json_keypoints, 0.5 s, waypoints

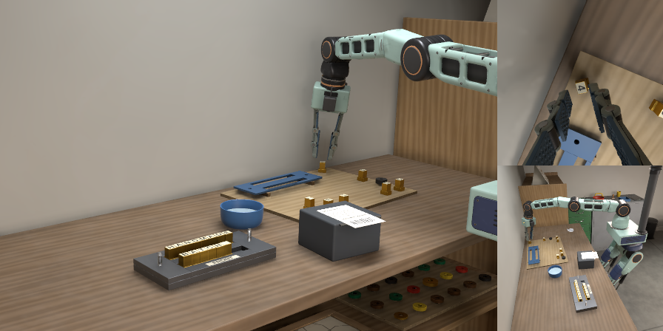R 767 -177 871, 16 -4 -99, -75 -65 -10, 28. Base. Camera -521 1166 1298, 74 -62 -25, -64 -77 2
{"arm": {"points": [747.7, -171.9, 989.8, 785.0, -161.2, 873.7, 748.8, -192.6, 869.1]}, "base": [0.0, 0.0, 0.000]}

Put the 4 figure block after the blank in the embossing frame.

{"arm": {"points": [747.5, -173.5, 970.9, 784.9, -162.9, 854.8, 748.7, -194.3, 850.2]}, "base": [-0.1, 0.1, 0.000]}
